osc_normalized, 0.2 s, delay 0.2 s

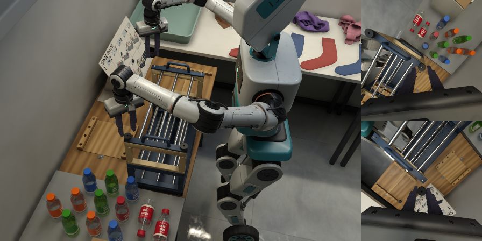R 510 -181 1097, 0 0 -100, 91 42 0, 29. L 561 272 1100, 0 0 -100, 83 56 0, 38. Base. Camera 373 1164 2174, 0 -66 -75, -100 -4 4

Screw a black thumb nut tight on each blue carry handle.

[-0.004, 0.058, 0.056, -0.003, 0.002, 0.122, 1.00, 0.000, 0.000, 0.000, 0.000, 0.000, 0.000, 0.41, 0.000, 0.000, 0.000]
